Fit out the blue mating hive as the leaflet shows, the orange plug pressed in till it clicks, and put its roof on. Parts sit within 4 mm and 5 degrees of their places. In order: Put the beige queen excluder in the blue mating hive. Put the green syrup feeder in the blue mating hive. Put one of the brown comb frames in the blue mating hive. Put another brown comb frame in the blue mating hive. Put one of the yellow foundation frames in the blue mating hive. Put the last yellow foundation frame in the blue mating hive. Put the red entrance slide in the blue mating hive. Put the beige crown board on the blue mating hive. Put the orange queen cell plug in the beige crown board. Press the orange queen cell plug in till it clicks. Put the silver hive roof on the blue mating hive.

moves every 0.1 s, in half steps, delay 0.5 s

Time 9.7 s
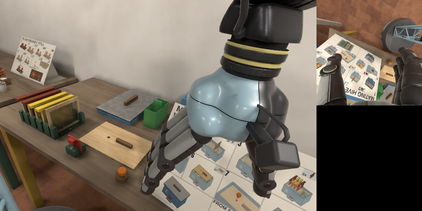C529 R528555296500600500401500510152t500408676i530590678m500590678r470590678e502376325

hold
R493500507500494500500t500503500i500497500m500497500r500497500
R483500522500484500500t500507500i500493500m500493500r500493500
R475502534500474500500t500510500i500490500m500490500r500490500
R470502543500466500500t500510499i500490499m500490499r500490499
R470502546500462500500t500509499i500490499m500490499r500490499
R471502544501462501500t500507500i500490500m500490500r500490500
R473504543501462501500t500506500i500490500m500490500r500490500
R474506541500462500500t500507500i500490500m500490500r500490500
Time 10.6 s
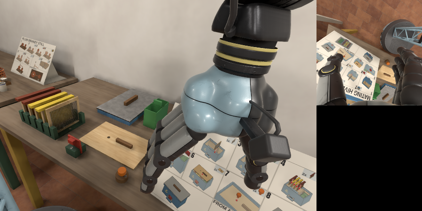C529 R524555301500600500400500496141t500416677i530581679m500581679r470581679e501375324

R476506543500462500500t500507500i500489500m500489500r500489500
R477504541500462503500t500508499i500489500m500489500r500489500
R477504538500462503500t500508499i500489500m500489500r500489500
R478506540500462500500t500509500i500489500m500489500r500489500
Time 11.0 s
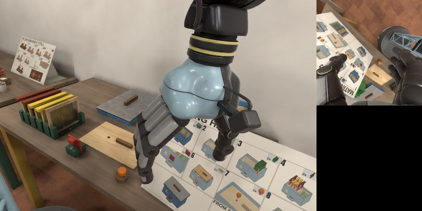C529 R519556310500600500404500471122t500424676i530569678m500569678r470569678e500373322

R479506535500462500500t500509500i500489500m500489500r500489500
R478504534500462500500t500510500i500488500m500488500r500488500
R478504537500462500500t500511500i500488500m500488500r500488500
R479504535500464500500t500510500i500488500m500488500r500488500
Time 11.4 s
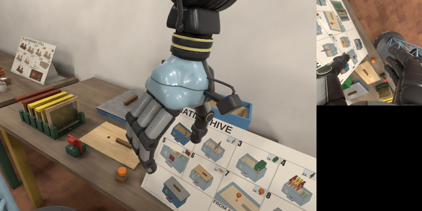C529 R514557318499600499417499445100t500433676i530556678m500556678r470556678e500373325

R479506532499464501500t500510500i500489500m500489500r500489500
R479506532499462501500t500511500i500489500m500489500r500489500
R481504534500462500500t500511500i500489500m500489500r500489500
R481504531500462500500t500512500i500488500m500488500r500488500
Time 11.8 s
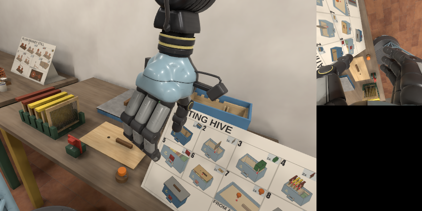C529 R509558327500600499438499421072t500445676i530540678m500540678r470540678e501373327

R479504530501462501500t500512500i500494500m500494500r500494500
R481504531500462500500t500512500i500495500m500495500r500495500
R482506529500462500500t500512500i500496500m500496500r500496500
R479506530500462500500t500512500
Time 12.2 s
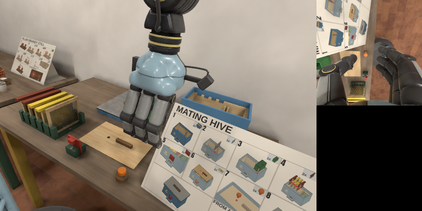C529 R504559334500600498463498407046t500457676i530527678m500527678r470527678e502374333

R478504528500462500500t500503499
R480504528499462501500t500511496i500493498m500493498r500493498
R480506528499462501500t500503500i500499500m500499500r500499500
R479506530500462500500t500503501i500501500m500501500r500501500
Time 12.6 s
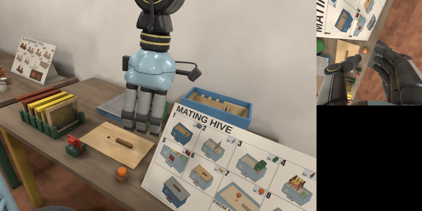C529 R500561340500600498491498400026t500471676i530520678m500520678r470520678e502376339

R479504527500462500500t500500501i500501500m500501500r500501500e497506546
R479504527500462500500t500508497i500496499m500496499r500496499
R480506528500462500500t500501500i500501500m500501500r500501500
R479506527499462499500i500502501m500502501r500502501
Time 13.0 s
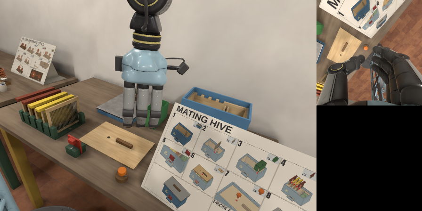C529 R496561346500600497516497401014t500479674i530516677m500516677r470516677e502377347

R479504524499462499500
R479504527500462500500
R479504527500462500500i500501500
R480506525500462500500
